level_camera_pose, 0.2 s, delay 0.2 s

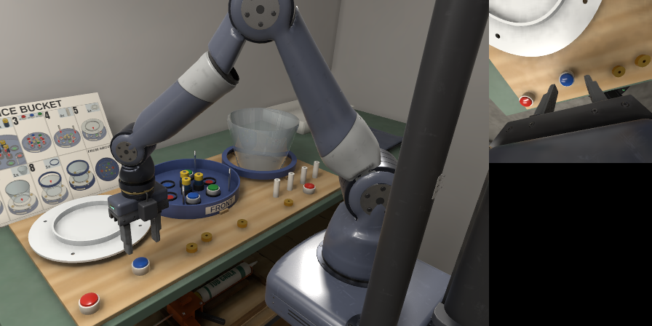R -196 503 661, 0 100 0, 72 0 69, 55. Base. Camera 583, 2 42 91, 100 -4 0
R451626415500600500572500569055 B500500500

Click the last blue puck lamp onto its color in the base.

R450628412500600499571501570055
